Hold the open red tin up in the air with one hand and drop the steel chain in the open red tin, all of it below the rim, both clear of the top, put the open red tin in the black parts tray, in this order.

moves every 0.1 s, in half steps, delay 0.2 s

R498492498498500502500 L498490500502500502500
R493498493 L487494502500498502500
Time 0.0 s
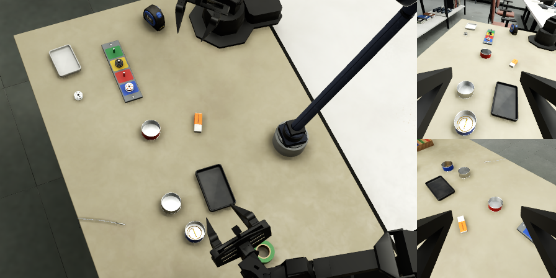C563 R516850502473554420407507536066 L537858381461535585589492544066

R485506483500498502500 L471500503498494502500
R470524464502494500500 L442512506492488499500
R455550445506490499500 L409526510489482496500
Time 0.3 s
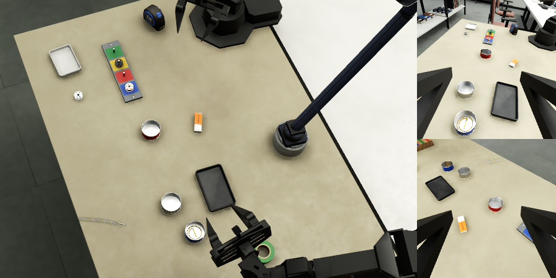C563 R516850502473553420407506536066 L537858381461535585589492544066

R442568429508488499500 L384540514485476493500
R435580419508488499500 L367556515483472491500
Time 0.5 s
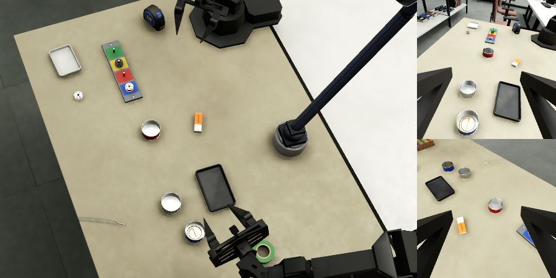C563 R515851500474553420406505534066 L535859381459537584588492546066

R432584417508488499500 L359564515483470491500
R432582415506490499500 L357566515481470491500
